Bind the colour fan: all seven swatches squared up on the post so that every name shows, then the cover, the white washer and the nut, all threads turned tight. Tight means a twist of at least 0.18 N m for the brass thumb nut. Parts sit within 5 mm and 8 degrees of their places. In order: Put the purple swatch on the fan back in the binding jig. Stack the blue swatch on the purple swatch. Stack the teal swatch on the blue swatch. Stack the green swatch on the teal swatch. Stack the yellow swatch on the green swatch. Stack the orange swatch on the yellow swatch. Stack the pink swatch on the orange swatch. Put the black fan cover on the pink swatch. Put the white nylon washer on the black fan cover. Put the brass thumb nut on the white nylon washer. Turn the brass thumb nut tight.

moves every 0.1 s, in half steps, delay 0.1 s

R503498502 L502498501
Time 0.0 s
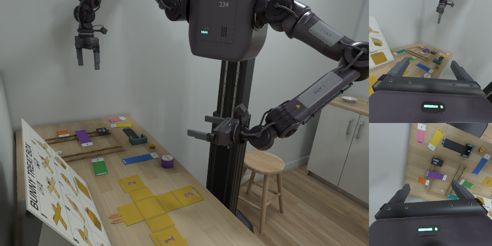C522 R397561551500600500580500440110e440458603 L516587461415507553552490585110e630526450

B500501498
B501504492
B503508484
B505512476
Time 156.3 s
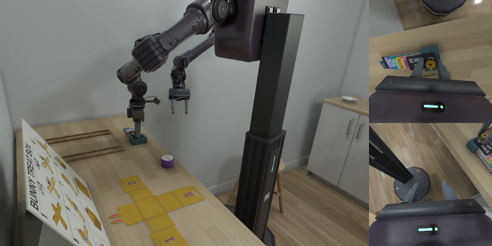C522 R501620579508575434401499488059e555522642 L454630528500600500525500403035e477530463

L504498501500502500486
hold
hold
hold
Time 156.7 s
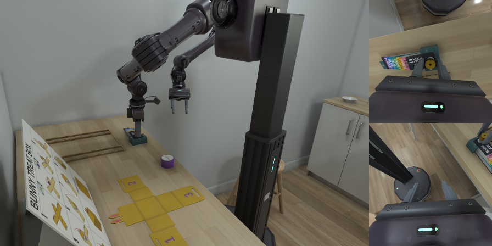C522 R501620579508575434401499488059e555522643 L454630528500600500524500403034e477530463

hold
hold
L503500499500524500500
L503500499500568500500
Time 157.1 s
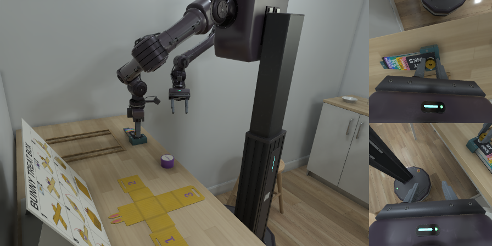C522 R501620579508575434401499488059e555522643 L454630528500600500522500402026e476530463

L503500499500598500500
L503500499500606500500
L503500499499608502500
L503500499499608502500
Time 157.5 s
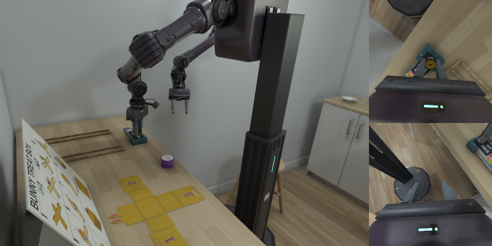C522 R501620579508575434401499488059e555522642 L454630528500600500452500412026e474528463

L503500499500608500500
L503500499500608500500
L503500499499608502500
L503500499499608502500
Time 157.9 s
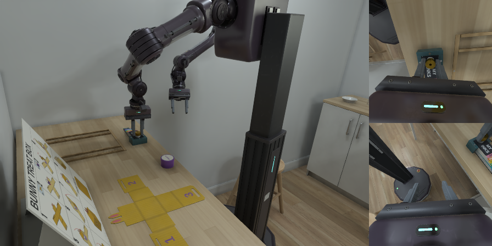C522 R501620579508575434401499488059e555522642 L454630528499600500403500476025e472525464

L503500499500608500500
L503500499500608500500
L503500499499608502500
L503500499499608502500
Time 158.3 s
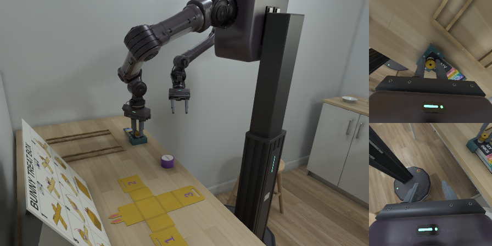C522 R501620579508575434401499488059e555522642 L454630528500600501416499554025e471523465

L503500499499608502500
L503500499499608502500
L503500499499608502500
L503500499500608500500
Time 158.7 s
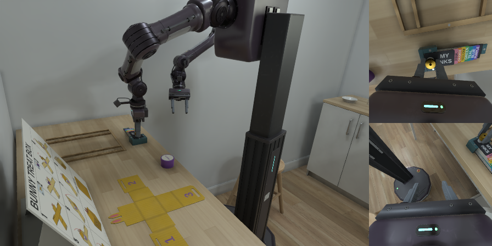C522 R501620579508575434401499488059e555522642 L454630528499600500483500599025e469522465

L503500499498608499500
L503500499497608501500
L503500499499608502500
L503500499500608500500
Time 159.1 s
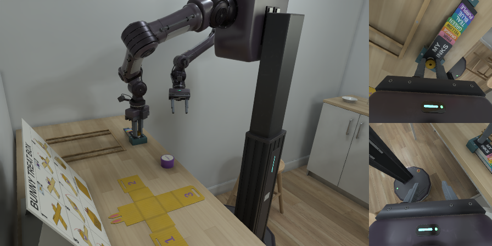C522 R501620579508575434401499488059e555522642 L454631528499600500561500580025e468521466

L503500499500608500500
L503500499500606500500
L503500499500606500500
L503500499499608502500
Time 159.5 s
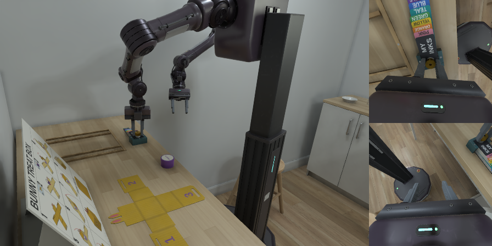C522 R501620579508575434401499488059e555522642 L454631528500600500599500510025e467519466

L503500499499608502500
L501500498500608500500
L501500498500584500500
L503500499499540502500
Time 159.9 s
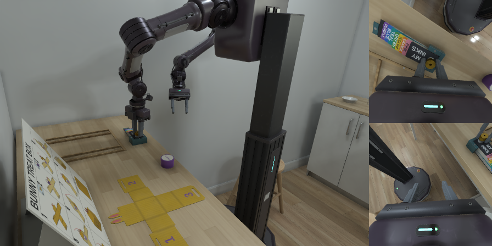C522 R501620579508575434401499488059e555522642 L454631528500600501577501436025e467518467

hold
hold
L503500499500500500510
L503500499500500500509
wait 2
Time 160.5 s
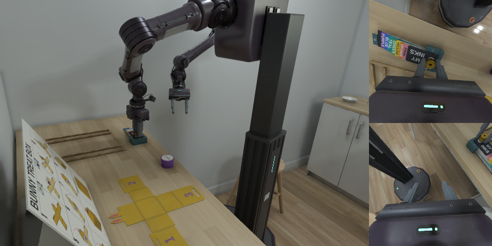C522 R501620579508575434401499488059e555522642 L454631528499600500569501428025e466518467

hold
hold
L503496499500492500500
L503496499500454500500
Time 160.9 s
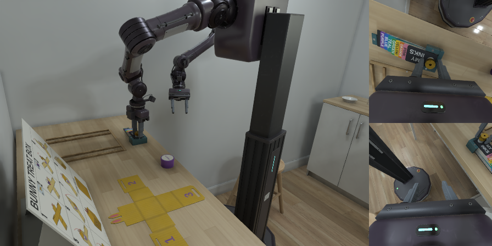C522 R501620579508575434401499488059e555522643 L454631528499600500570501428034e466518467

L503498499500412500500
L502498501500396500500
L502498501500394500500
L503498499502392501500
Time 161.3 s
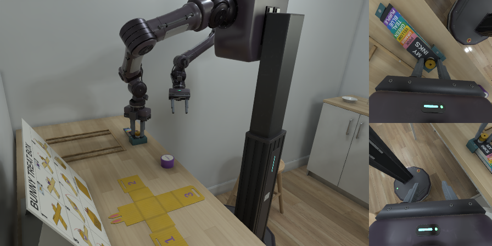C522 R501620579508575434401499488059e555522643 L454631528500600500597500475034e467519467

L503500499502392501500
L502498501500392500500
L503498499500392500500
L503498499500392500500
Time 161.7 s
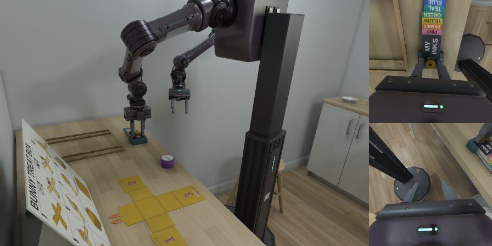C522 R501620579508575434401499488059e555522643 L454631528500600500584500554034e468520466

L503498499500392500500
L503498499502392501500
L503498499502392501500
L503498499500392500500e501506503
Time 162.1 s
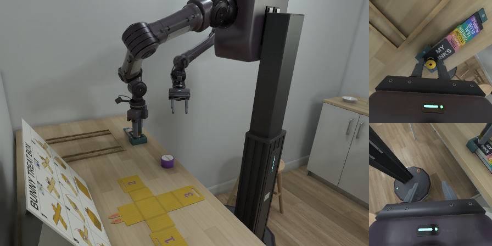C522 R501620579508575434401499488059e555522643 L454631528499600500517500598034e469521465

L502498501500392500500
L502498501500394500500
L503500499500394500500
L503498499500392500500
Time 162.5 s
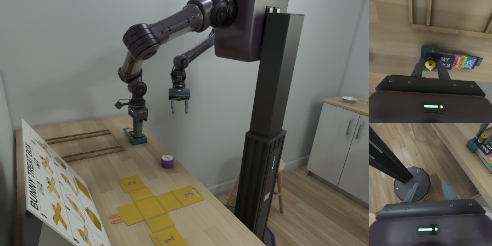C522 R501620579508575434401499488059e555522643 L454631528499600500440500580034e470522465

L503498499500392500500
L503498499502392501500
L503498499502392501500
L503498499500392500500
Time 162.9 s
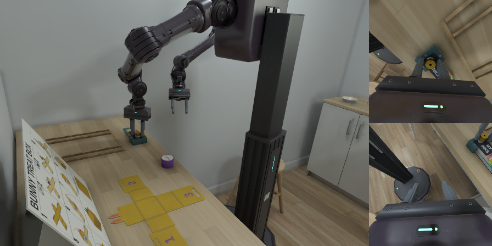C522 R501620579508575434401499488059e555522642 L454631528499600500401499510034e471524464

L503498499501392498500
L503498499500392500500
L503498499500392500500
L503500499502394501500
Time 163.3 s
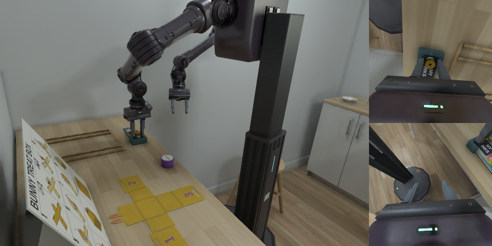C522 R501620579508575434401499488059e555522642 L454631528500600500425500434034e473527464

L503500499502394501500
L503498502500392500500
L503496499500400500500e508514503
L503498499500438500500
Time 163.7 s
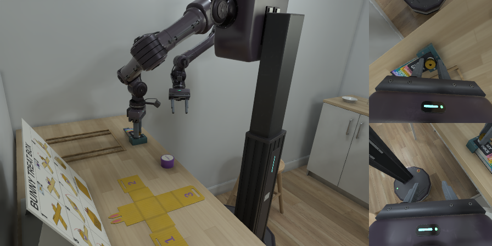C522 R501620579508575434401499488059e555522642 L454631528499600500497500400034e476530463

L502498501502478501500
hold
hold
L503498499500502500480
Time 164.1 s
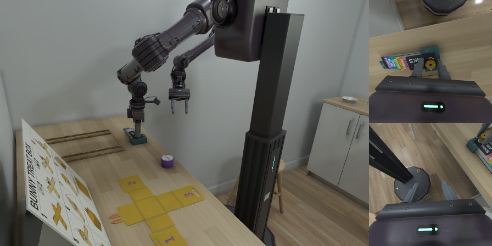C522 R501620579508575434401499488059e555522642 L454631528499600500525501403034e477530463

hold
hold
hold
hold
hold
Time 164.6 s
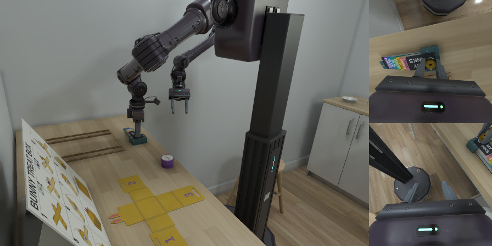C522 R501620579508575434401499488059e555522642 L454631528499600500525501403025e477530463

L503498499500506500500
L503498499500544500500
L503498499500586500500
L503498499499604502500
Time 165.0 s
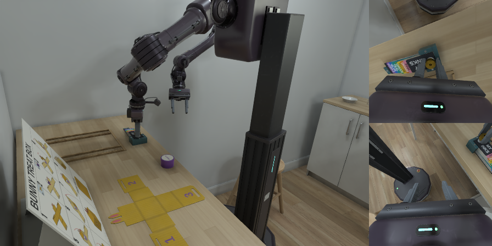C522 R501620579508575434401499488059e555522642 L454631528500600501501501400025e476530463

L503498499499606502500
L503498499497606501500
L503498499497606501500
L503498499500606500500
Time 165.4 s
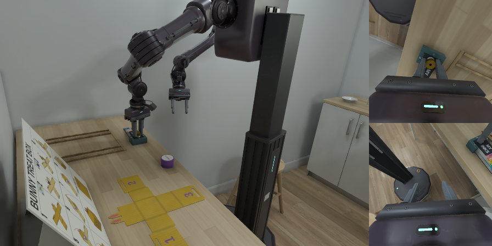C522 R501620579508575434401499488059e555522642 L454631528499600500429500430025e474527464

L501498498500608500500
L503498499499606502500
L503498499499606502500
L503498499499608502500
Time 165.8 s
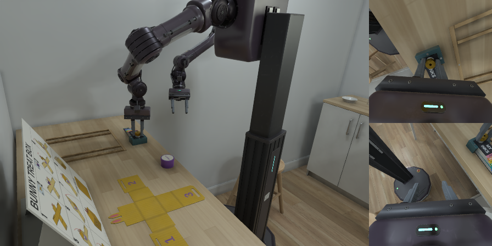C522 R501620579508575434401499488059e555522642 L454631528500600500400500504025e472525464

L503500499500606500500
L503500499499606502500
L503498499499608502500
L503498499500606500500
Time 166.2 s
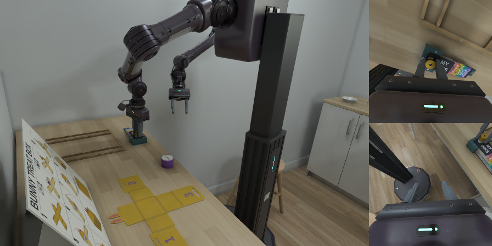C522 R501620579508575434401499488059e555522642 L454631528499600500434500575025e470523465

L503498499500606500500
L503498499499606502500
L503498499499608502500
L503498499500608500500
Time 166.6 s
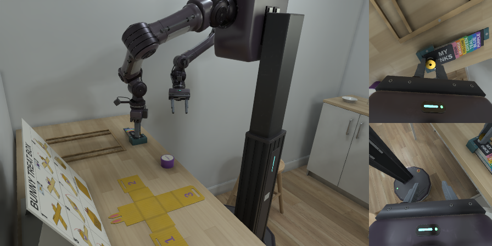C522 R501620579508575434401499488059e555522642 L454631528499600500510500600025e469521466

L503498499500606500500
L503498499500606500500
L503498499499608502500
L503498499499608502500
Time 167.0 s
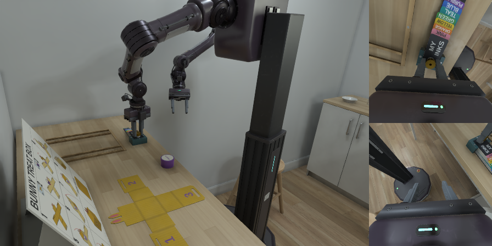C522 R501620579508575434401499488059e555522642 L454631528500600500579500561025e468520466

L503498499500600500500
L503498499500562500500
L503498499500524500500
hold
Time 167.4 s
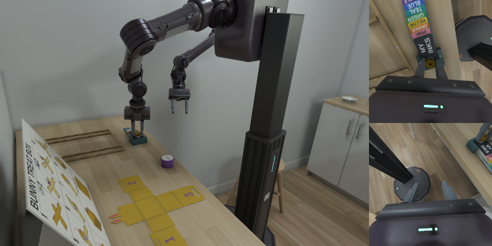C522 R501620579508575434401499488059e555522642 L454631528499600500600501509025e467519467

hold
L503498499500524500500
L503498499499546502500
L503498499499554502500
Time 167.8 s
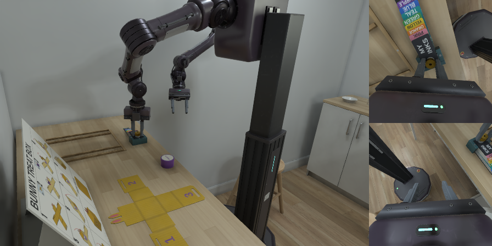C522 R501620579508575434401499488059e555522642 L454631528500600500600500496026e467519467

L503498502500554500500
L503498502500554500500
L503498499500550500500
L504498498500532500500
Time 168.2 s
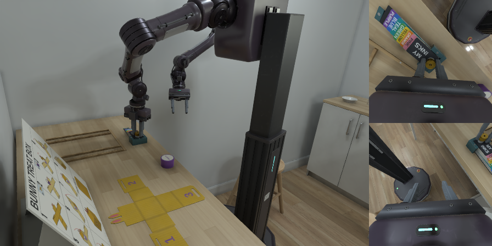C522 R501620579508575434401499488059e555522642 L454631528499600500591501457025e467519467

hold
L503498499
hold
L503498499500502500520
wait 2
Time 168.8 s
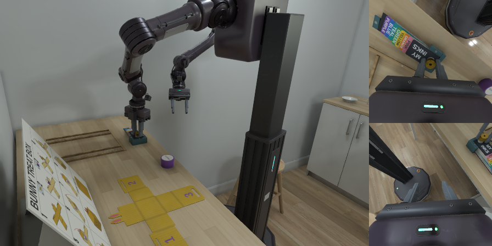C522 R501620579508575434401499488059e555522643 L454631528500600501586501449025e467518467

hold
L503498499499500502500
hold
L504494501500500500500
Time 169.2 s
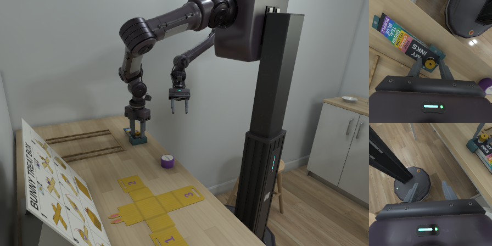C522 R501620579508575434401499488059e555522642 L454631527499600500586501449045e467518467

L508474498504500498500
L513450495511500495500
L525434488521500495500
L536430483531500494500
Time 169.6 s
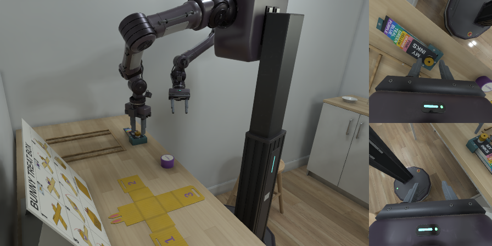C522 R501620579508575434401500488059e555522642 L455626527501600504586501449045e467513464

L540434481536500498500
L538440483537500506500
L535446485535498512500
L531452487531498514500e531420490
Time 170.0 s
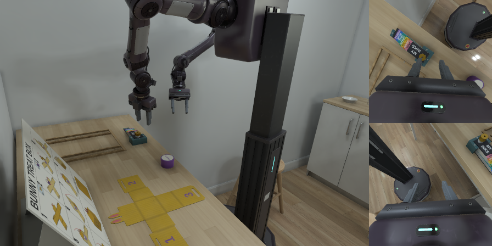C522 R501620579508575434401499488059e555522642 L463611523502596528586513451045e473488455

L522464489524498514500e526452494
L513474492515498513500
L508486496507498507500
L504494498503498502500
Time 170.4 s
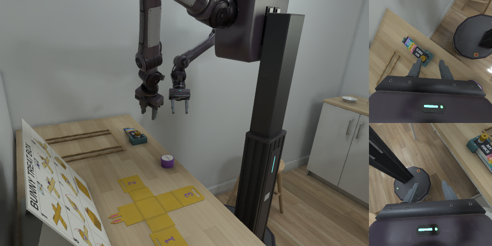C522 R501620579508575434401499488059e555522643 L468603521492589545584530456045e479474454

hold
hold
hold
hold
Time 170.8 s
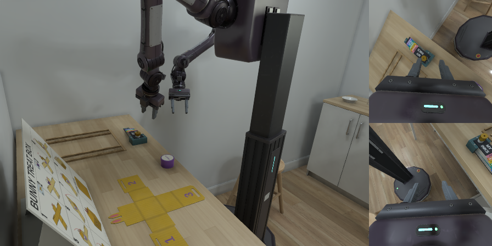C522 R501620579508575434401499488059e555522643 L468603520491588546585532457045e479474454

hold
hold
hold
hold
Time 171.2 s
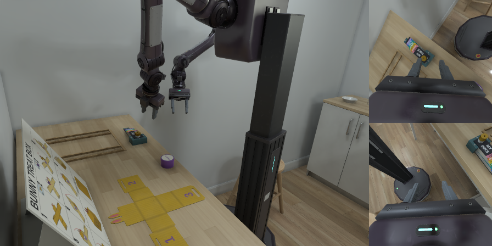C522 R501620579508575434401499488059e555522643 L468603520491588546585532457045e479474454

hold
hold
hold
hold
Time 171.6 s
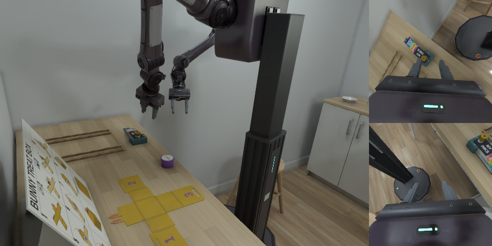C522 R501620579508575434401499488059e555522643 L468603520491588546585532457045e479474454

done
